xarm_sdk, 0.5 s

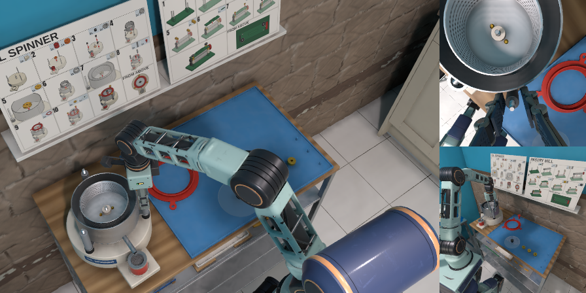R 536 69 194, -3 -1 -100, 75 -67 -1, 30. Base. Camera -3 526 1445, 32 -48 -82, -78 -62 6
arm.set_servo_cartesian([535.9, 68.8, 194.1, -179.2, 1.5, 48.2])
arm.set_gripper_position(186)
base.move(0.0, 0.0, 0.0)

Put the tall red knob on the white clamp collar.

arm.set_servo_cartesian([512.1, 75.6, 256.1, -179.3, 0.7, 46.8])
